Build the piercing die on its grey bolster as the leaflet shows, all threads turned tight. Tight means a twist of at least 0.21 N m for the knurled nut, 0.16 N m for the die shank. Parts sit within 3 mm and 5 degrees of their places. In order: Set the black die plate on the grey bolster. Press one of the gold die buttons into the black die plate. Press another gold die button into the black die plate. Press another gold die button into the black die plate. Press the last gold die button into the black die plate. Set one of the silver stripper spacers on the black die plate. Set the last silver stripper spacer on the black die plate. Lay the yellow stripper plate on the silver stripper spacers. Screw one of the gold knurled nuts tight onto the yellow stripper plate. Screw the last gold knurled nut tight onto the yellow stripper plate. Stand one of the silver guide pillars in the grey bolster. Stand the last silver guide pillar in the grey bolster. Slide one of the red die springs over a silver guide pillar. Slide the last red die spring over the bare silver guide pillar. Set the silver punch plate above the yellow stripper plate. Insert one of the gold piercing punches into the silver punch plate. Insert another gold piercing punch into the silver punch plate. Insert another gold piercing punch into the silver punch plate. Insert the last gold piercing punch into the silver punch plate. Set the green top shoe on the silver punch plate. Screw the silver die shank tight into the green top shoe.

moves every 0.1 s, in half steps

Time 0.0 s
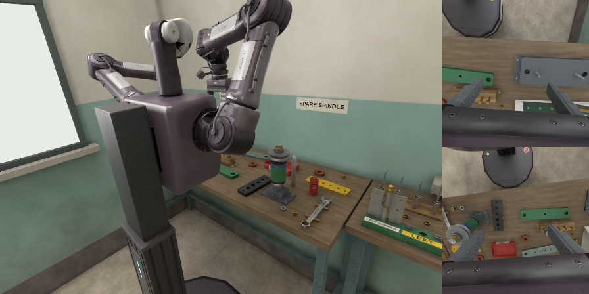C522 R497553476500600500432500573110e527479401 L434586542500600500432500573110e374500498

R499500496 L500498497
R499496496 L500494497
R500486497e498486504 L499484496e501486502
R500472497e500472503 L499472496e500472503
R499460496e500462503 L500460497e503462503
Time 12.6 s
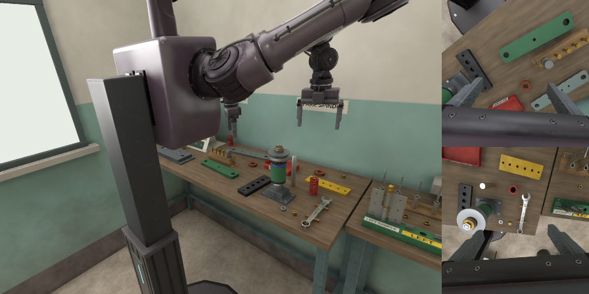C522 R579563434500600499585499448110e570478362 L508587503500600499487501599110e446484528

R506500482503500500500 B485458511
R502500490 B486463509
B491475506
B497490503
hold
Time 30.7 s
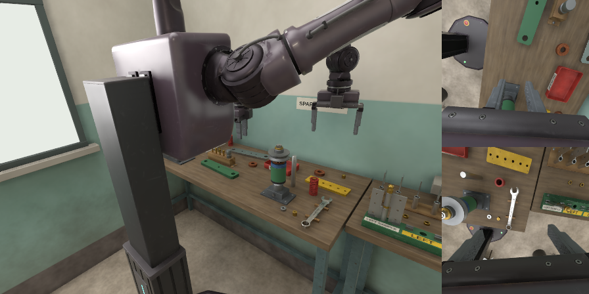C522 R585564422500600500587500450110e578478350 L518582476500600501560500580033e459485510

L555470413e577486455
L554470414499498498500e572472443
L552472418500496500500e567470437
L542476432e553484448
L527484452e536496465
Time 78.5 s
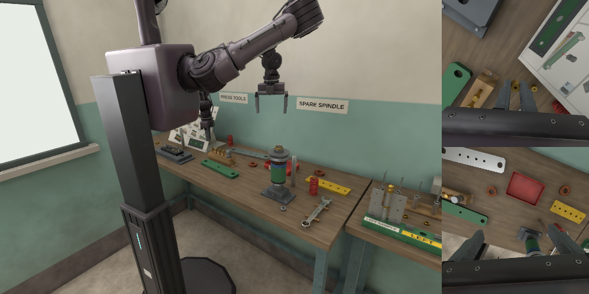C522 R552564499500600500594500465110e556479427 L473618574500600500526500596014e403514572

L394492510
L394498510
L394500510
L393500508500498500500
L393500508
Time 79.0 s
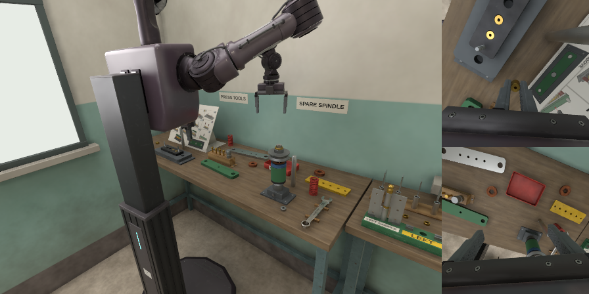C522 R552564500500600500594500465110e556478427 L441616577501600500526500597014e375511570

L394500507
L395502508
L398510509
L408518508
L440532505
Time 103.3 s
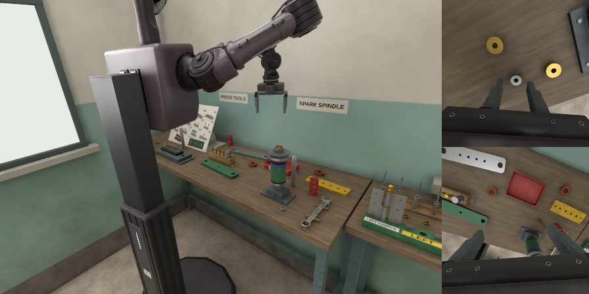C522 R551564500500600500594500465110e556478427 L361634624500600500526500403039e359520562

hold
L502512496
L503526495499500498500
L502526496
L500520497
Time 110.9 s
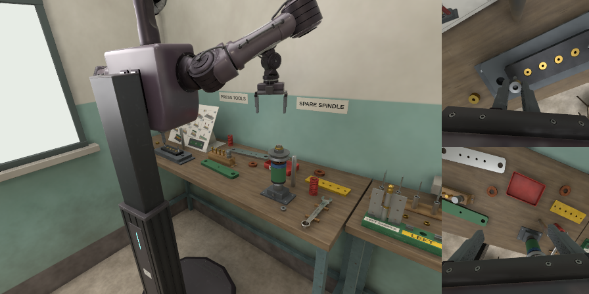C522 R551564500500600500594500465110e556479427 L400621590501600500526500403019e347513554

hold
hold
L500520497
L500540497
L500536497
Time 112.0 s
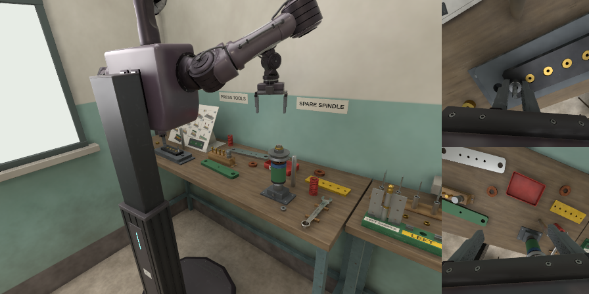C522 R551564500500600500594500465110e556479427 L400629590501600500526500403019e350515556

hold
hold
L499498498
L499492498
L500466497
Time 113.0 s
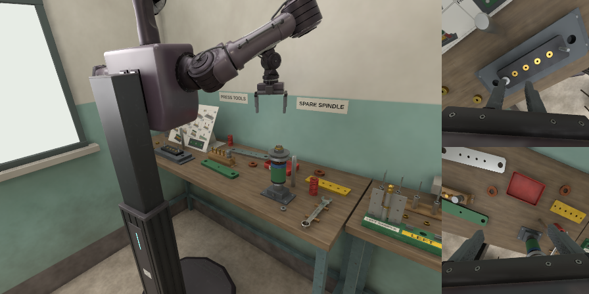C522 R551564500500600500594500465110e556479427 L409609584500600502511502401032e346512553

Re501496504 L581462447504536502500e546482537
L582464445504538502500
L581464444503536503500
L580464442503536503500
L581464444503536503500e586476541
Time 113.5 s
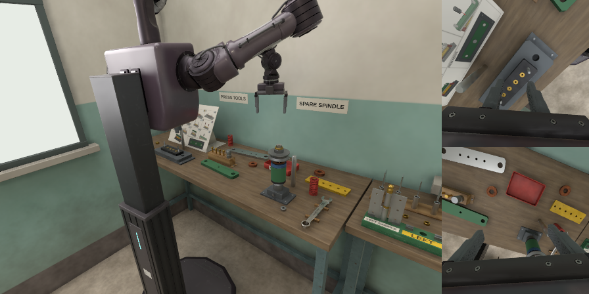C522 R551564500500600500594500465110e556478427 L432599570499600505477505403039e361507563

L581462444503536503500e593458538
L579460445503536503500e601442528
L581462447503536503500e611434518
L579464445503538503500e612440507
L579462445501538504500e614442494
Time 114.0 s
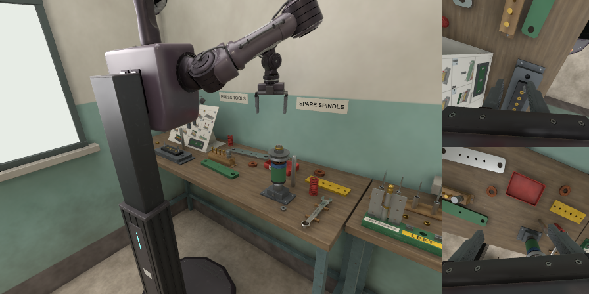C522 R552564500500600500594500465110e556478427 L452590557498600509447506415039e388492570

L579464445501536504500e611444484
L576464448503534503500e600454477
L561470455503528503500e581462475
L543478467500520503500e561468473
L520490483500512500500e530478483
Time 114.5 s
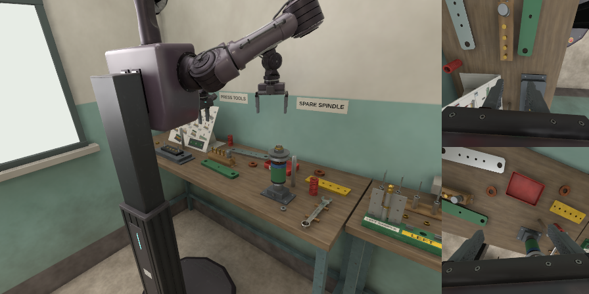C522 R552564499500600500594500465110e556478427 L472581544496599511425504435039e413480564

hold
L496498501
hold
hold
hold
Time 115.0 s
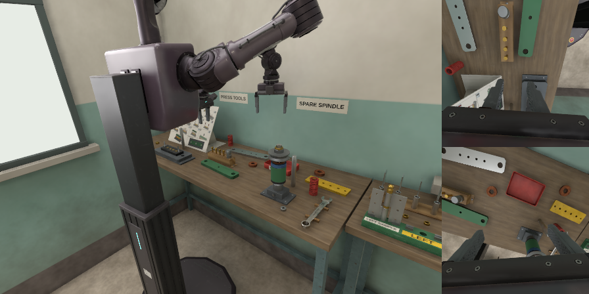C522 R552564500500600500594500465110e556478427 L472581544497599511424505435039e414478563

L497500500
L497502503
hold
hold
hold
L496498498
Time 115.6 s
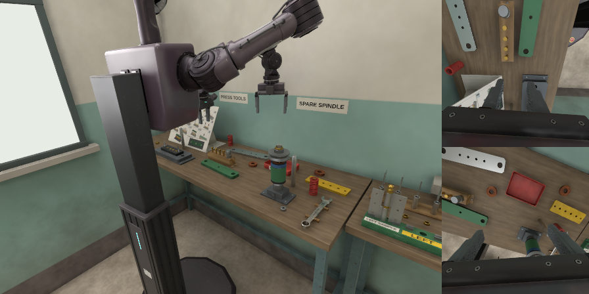C522 R552564500500600500594500465110e556478427 L472582544497599511424505435039e414479564

B499498499
B496492494
B491482488
B486473483
L505496488501500502500 B481465477
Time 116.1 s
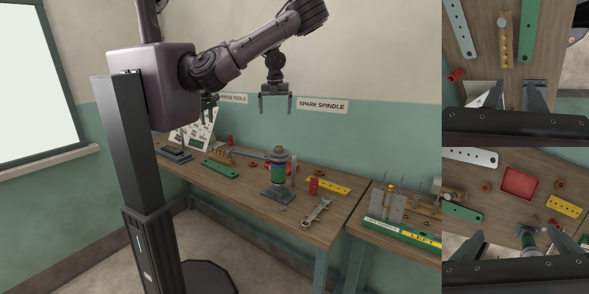C522 R556564490500600499592499462110e559478416 L477582538498599511422505437039e420478557

B477458472
B474452468
B472448466
B471446464
B470445463
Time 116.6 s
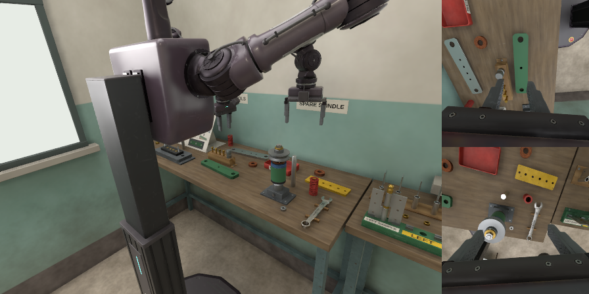C522 R571564451500600500588500452110e566478373 L498581506498599511416505446039e446479530

B470445463
B471447465
B473450467
B476455470
B479461474
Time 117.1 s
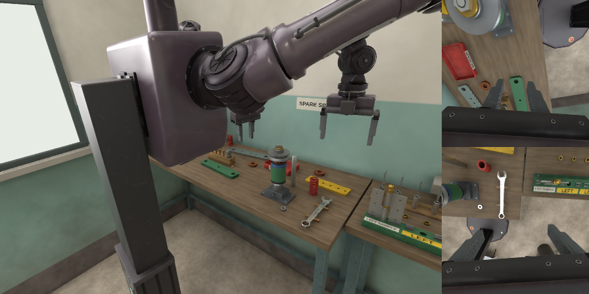C522 R584564397500600500580500440110e568478328 L520581463500599512409505459039e470479499

B483469479
L495500507 B488477484
B493485490
hold
hold
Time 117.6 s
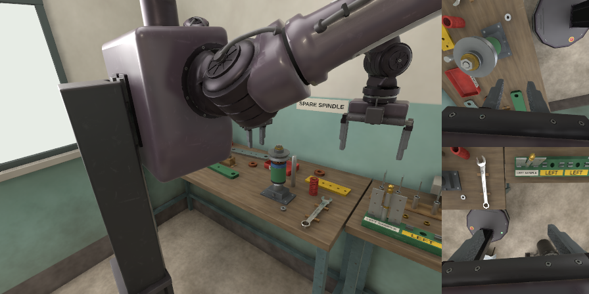C522 R587564378500600500577500436110e567478310 L526581447500599512407505464039e477479485

hold
hold
hold
hold
hold
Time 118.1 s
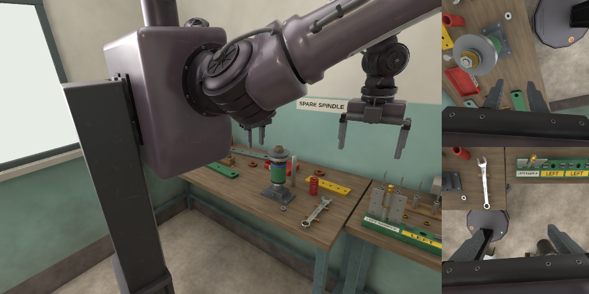C522 R587564379500600500577500436110e567478309 L526581448500599511407505464039e478479485

hold
hold
hold
L496518483500508500500
L497538458501516502500
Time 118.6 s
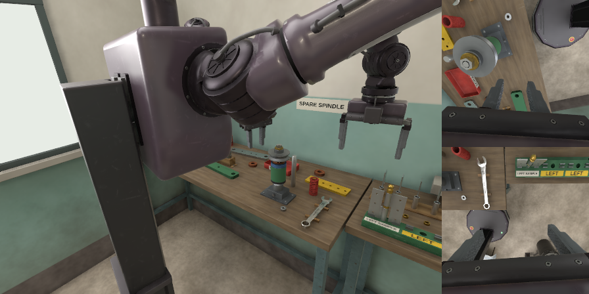C522 R587564380500600500577500436110e567478310 L526582448501599511407505464039e479479485

L496556441501524502500
L499566433503528500500
L506572438503530500500
L517574445501532502500
L530576457503532503500
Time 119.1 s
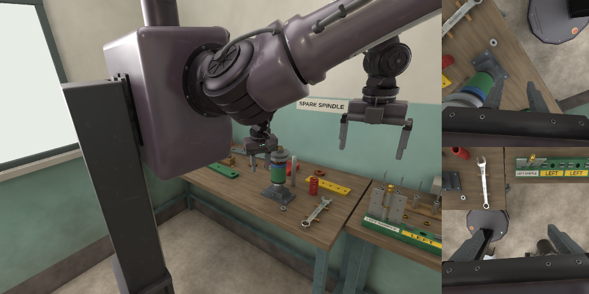C522 R587564379500600500577500436110e567478310 L528601430502599513400503492039e497490474

L543576470503532503500
L554572481501530502500
L560570492501530502500
L559572496503526500500e526570466
L548572499502522499500e515588480
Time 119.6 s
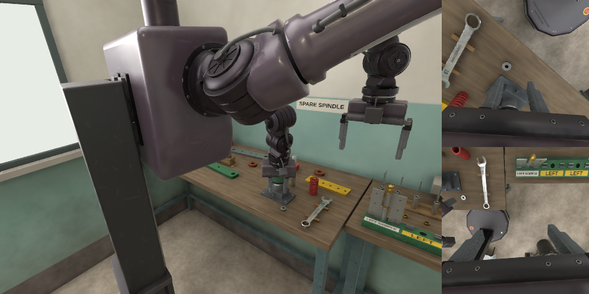C522 R587564379500600500577500436110e567478310 L544622425503599515402500520039e508505461

L527564501500512500500e504580492
L507548502500504500500e496566501
L498524501
L496508501
hold
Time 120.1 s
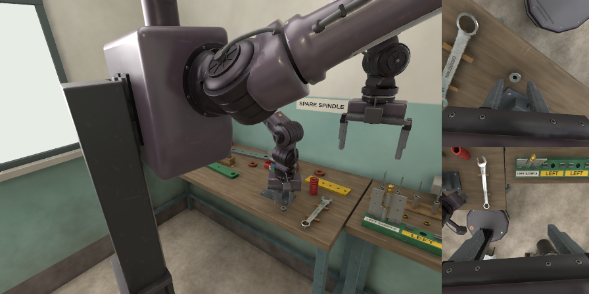C522 R587564379500600500577500436110e567478310 L548633426504599515403500526039e508518460

hold
L497512497
L497526497e499528493
L497528497e496536495
L497522500e494530499
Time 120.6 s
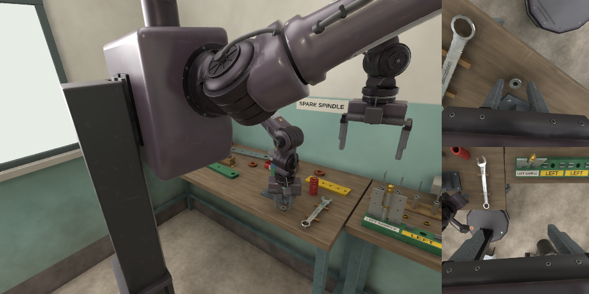C522 R587564379500600500577500436110e567478310 L548638425504599515403500526039e507523459

hold
L497502500499502498500
hold
L496498501500500500461
hold
hold
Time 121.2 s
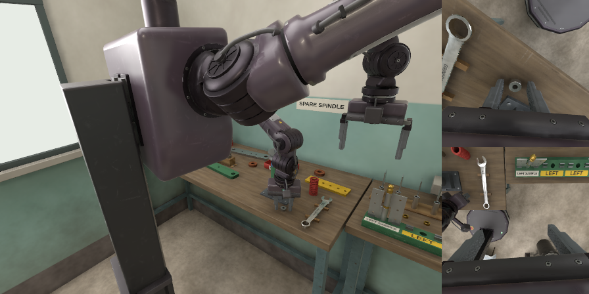C522 R587564379500600500577500436110e567478310 L548639425504599515403500526039e507525460

hold
hold
hold
hold
hold
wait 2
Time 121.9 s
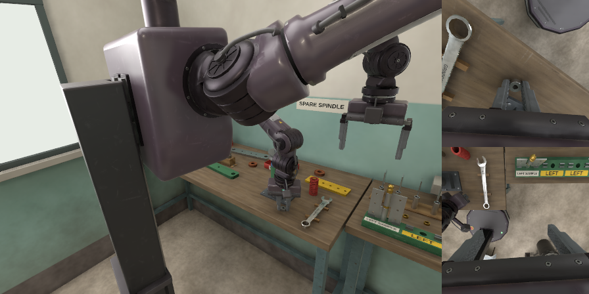C522 R587564379500600500577500436110e567478310 L548639425504599515403500526020e507525460

L497468500
L497432500
L498406501
L497394503
L497388500
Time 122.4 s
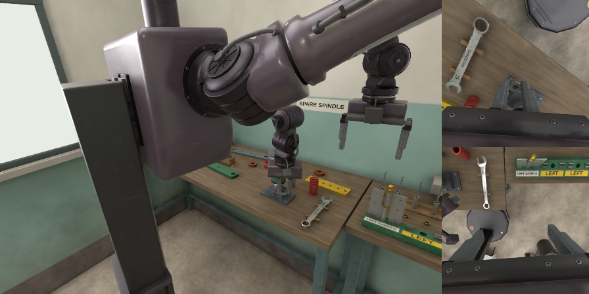C522 R587564379500600500577500436110e567478310 L548618425505599515403501526020e506513464

L497388500
L498388501e490412503
L497388500e489390486
L497388500e481386480
L495392507500498500500e471406490
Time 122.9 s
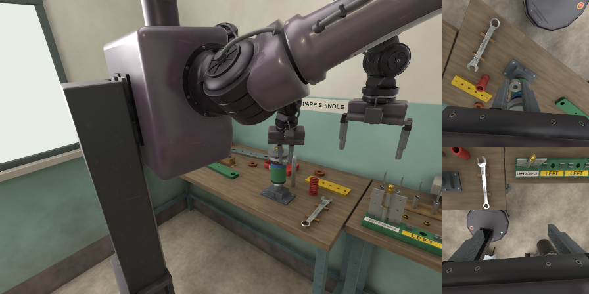C522 R587564379500600500577500436110e567478310 L548587425504599515403500526020e502487464

L490404532499490498500e458420509
L484424560497482500500e449440529
L479460585497476500500
L476496603497472500500
L475514608496468498500
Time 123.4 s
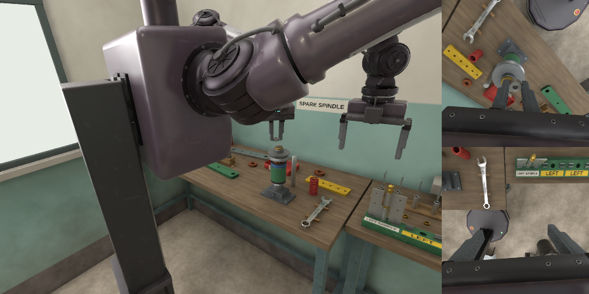C522 R587564379500600500577500436110e567478310 L543575445502599513400501506020e488475474

L475518608496468498500
L474518607497468500500
L474518604499470498500
L474518604499470498500
L473518605497468500500
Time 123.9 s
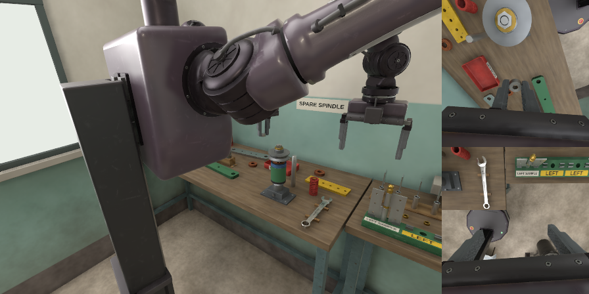C522 R587564379500600500577500436110e567478309 L538580471500599511402502479020e474480489

L468518606497468500500
L465518606500468500500
L460518603500466500500
L455518599497466500500
L448520594497466500500
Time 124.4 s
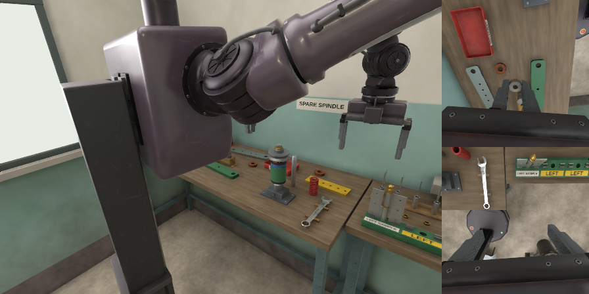C522 R587564379500600500577500436110e567478309 L526586503497600507416501446020e461486497

L443520591500464500500
L437520588501464502500
L431520583498466501500
L424520578498466501500e456534516
L420518573501464502500
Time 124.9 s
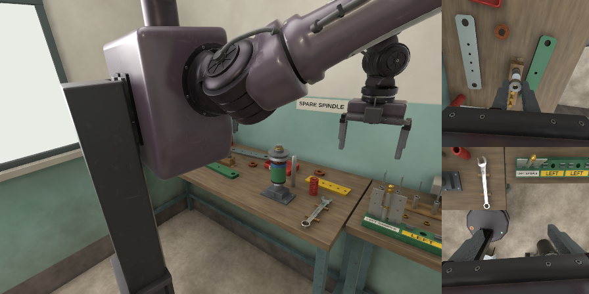C522 R587564379500600500577500436110e567478309 L508592526494600504438499421020e448493501

L414518568501464502500
L409518562500466503500
L407518553500466503500
L406518549501466502500e453526502
L400518546501468502500e452530501
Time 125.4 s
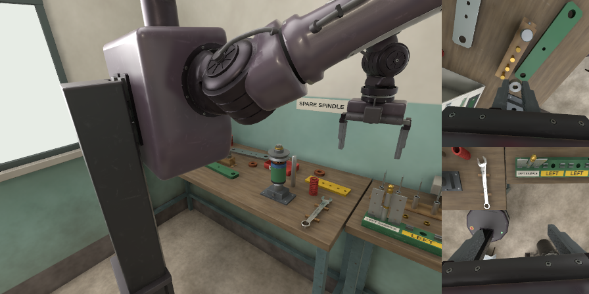C522 R587564380500600500577500436110e567478309 L483598542491600502467498406020e433499503

L397518541500468503500
L397516538501468504500
L397516535501470504500
L398516537503470503500
L398516537503468503500
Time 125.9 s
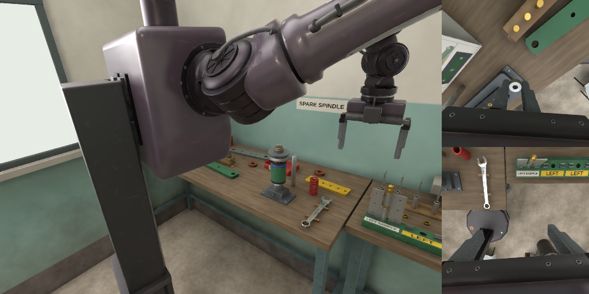C522 R587564380500600500577500436110e567478310 L454603554488599499497498400020e420505501

L397516535501468504500
L397518535501470504500
L401524534503472503500
Re502500506 L410530532503474503500e510530502
L441540520503482503500
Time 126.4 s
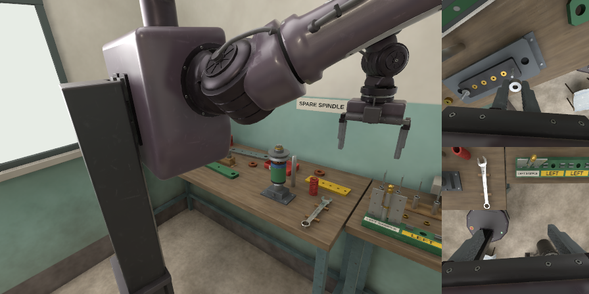C522 R587564380500600500577500436110e567478310 L428610563486599496524499403020e418510501

L474546506503492503500
L496528498501498502500
hold
hold
L499496496
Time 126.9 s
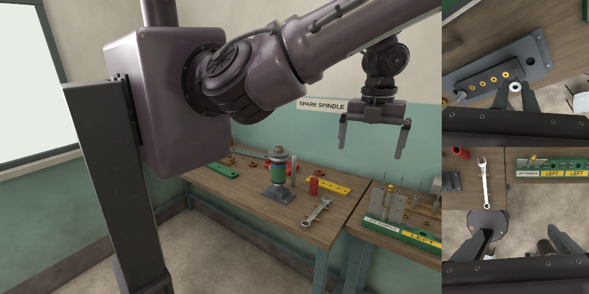C522 R587564380500600500577500436110e567478309 L426616564485599496526500403020e421514501

L499498496
L499502496502500499500
L501504494
L501506494
L502508496
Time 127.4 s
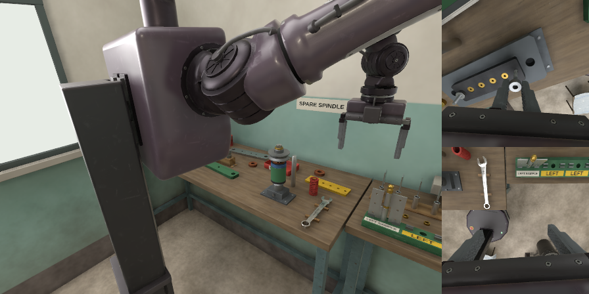C522 R587564380500600500577500436110e567478310 L427618564485599497526500403020e420514501

L500508497
L499508496
L499508496
L500508497
L500508497
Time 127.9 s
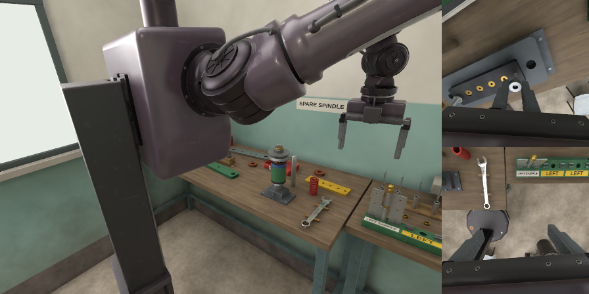C522 R587564380500600500577500436110e567478310 L427621564485599497526500403020e422515501

L499508496
L499508496
L499508496
L499508496
L499508496
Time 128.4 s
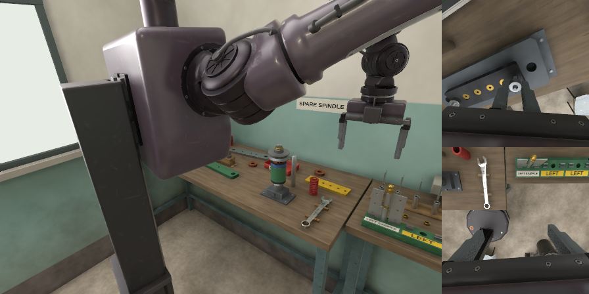C522 R587564380500600500577500436110e567478309 L427624563485599497526501403020e423517502

L499508496
L499508496
L499508496
L499508496
L499508496
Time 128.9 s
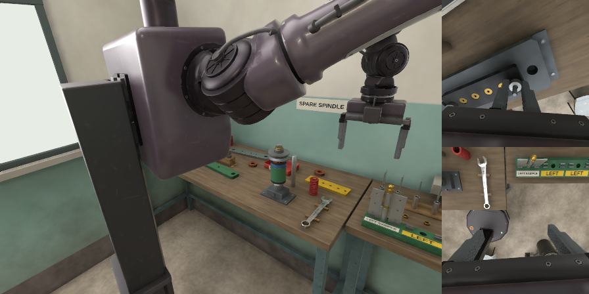C522 R587564380500600500577500436110e567478309 L427627563485599497526500403020e424519502

L499508496
L499508496
hold
hold
L499498496500500500512
hold
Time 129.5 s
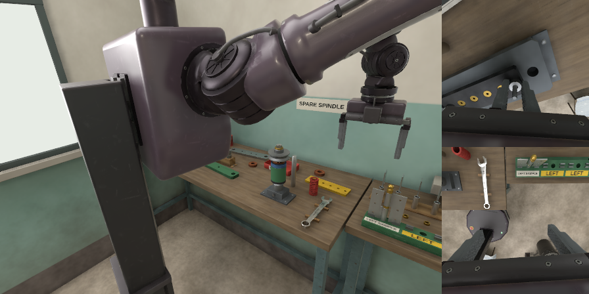C522 R587564380500600500577500436110e567478310 L427628563485599497526500403020e426520502

hold
hold
L499498498
hold
L500486497
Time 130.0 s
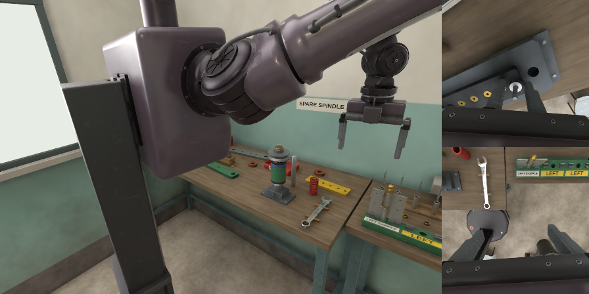C522 R587564380500600500577500436110e567478310 L427628564485599496526500403032e426520502

L499460496
L506436492
L523424481499502498500
L546434468499506498500
L568462454499510498500
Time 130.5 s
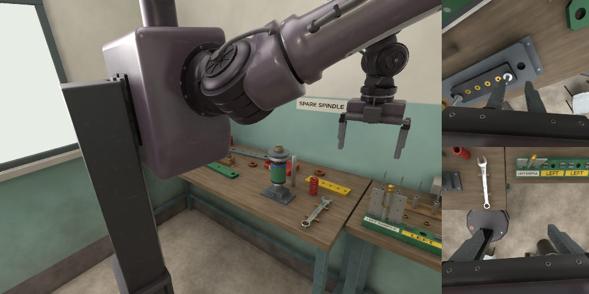C522 R586564380500600500577500436110e567478309 L434613559486599497523500403032e417512500

L585486446500512497540
L588496443499512496500
L588496443497512497500
L588494443497512497500
L587494442499510496500
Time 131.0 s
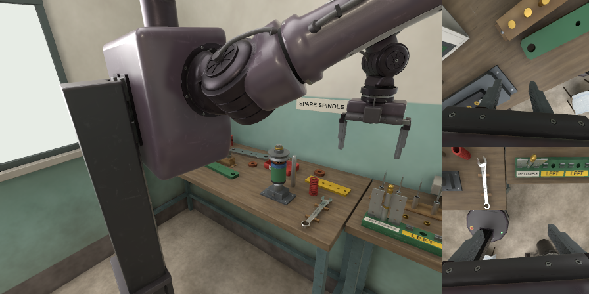C522 R587564380500600500577500436110e567478310 L456612546488599497512499401046e417511500

L588494443499510496500
L588494443500512497500
L588494443500512497500
L588494443499512496500
L588494443499512496500e555494507
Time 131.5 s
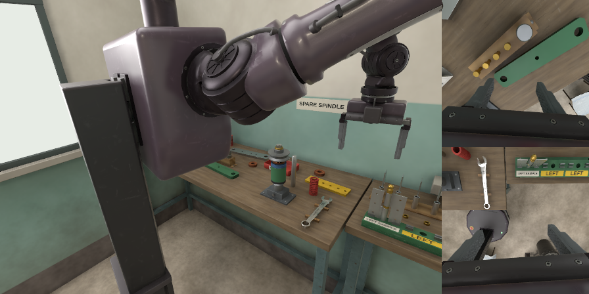C522 R587564380500600500577500436110e567478310 L483611530492600498500498400072e426511502

L588494443499512496500e562492509
L586492444500512497500
L586494444500512497500
L586496444499512496500
L588494443499512496500
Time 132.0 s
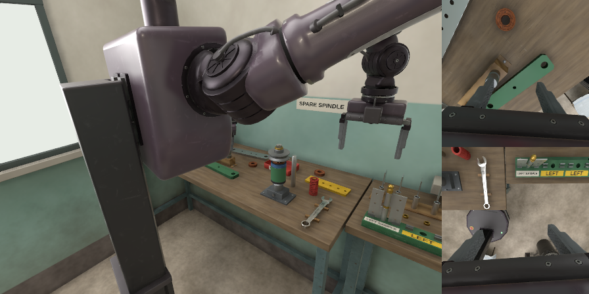C522 R587564380500600500577500436110e567478310 L508610515495600499488498401072e443510504

L586494444500512497500
L577494449500510497500
L561496460500508497500
L540496473500506497500
L517496486
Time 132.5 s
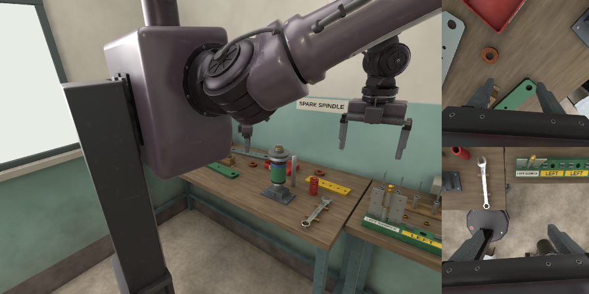C522 R587564379500600500577500436110e567478309 L524609505496600499481498402072e458511501

hold
hold
hold
B500501498
B502505489
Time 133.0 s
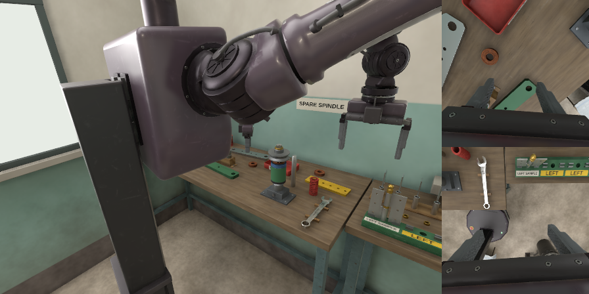C522 R587564379500600500577500436110e567478309 L525609505497600499481499402072e459511501

B506512475
B510519460
L498502504 B513525448
B516529439
B518532433
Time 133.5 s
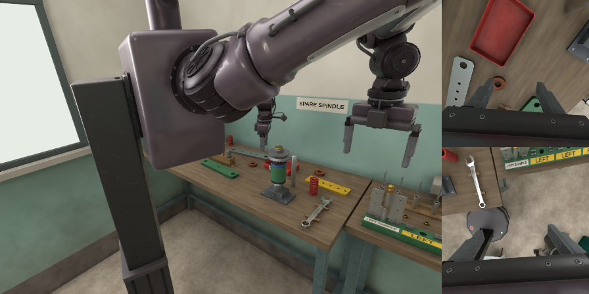C522 R585564370500600500563500423110e554478305 L547609504496600500463499407072e479511512

B518534429
B518534429
B517532431
B516528438
B513524447
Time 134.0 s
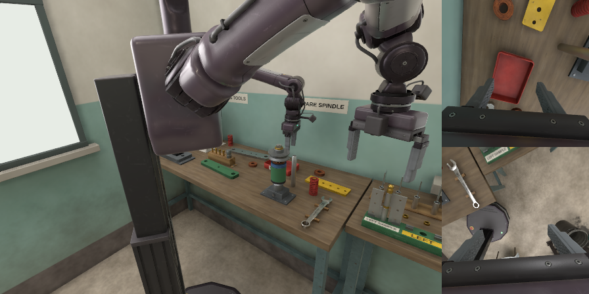C522 R579564358500600500541500409110e532478302 L577609497496600501440498420072e513511522

B510520458
B507514471
R495498497 B503506487
hold
hold
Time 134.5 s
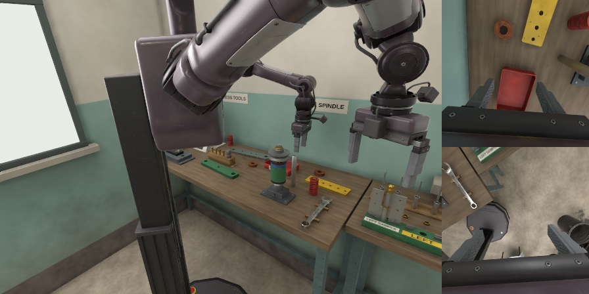C522 R576564354500600500535500406110e524478303 L585609494496600501435498424072e525511523

hold
hold
hold
hold
hold
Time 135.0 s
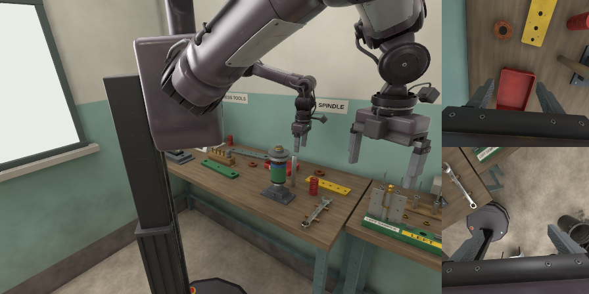C522 R577564354500600500535500406110e525478303 L585609494496600501435498424072e525511523

hold
hold
L511510475500504500500
L526524447499508498500
L540534426500510497500
